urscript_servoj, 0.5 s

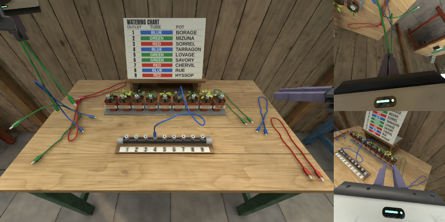R joints 42 98 -46 110 123 -33 -35, 515 -379 286, 70 45 -56, 54 -84 0, 24. L joints 111 52 -85 94 54 -103 -106, 593 428 443, 54 54 -65, -71 71 0, 5. Torso joints 404. Base. Head 0 45. Camera 151 0 575, 70 0 -71, 0 -100 0
servoj([0.7256, 1.7139, -0.7988, 1.9262, 2.1448, -0.5733, -0.6124]) # right
rq_move(206) # right
servoj([1.9389, 0.9083, -1.4910, 1.6350, 0.9399, -1.7946, -1.8458]) # left
rq_move(246) # left
set_torso([0.404])
set_base([0.000, 0.000, 0.0000])
set_head([0.0013, 0.7920])

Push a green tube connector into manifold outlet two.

servoj([0.7259, 1.7141, -0.7991, 1.9260, 2.1458, -0.5733, -0.6133]) # right
servoj([1.9591, 0.8691, -1.4671, 1.6442, 0.9765, -1.8581, -1.8208]) # left
rq_move(255) # left
set_base([0.000, 0.000, 0.0001])
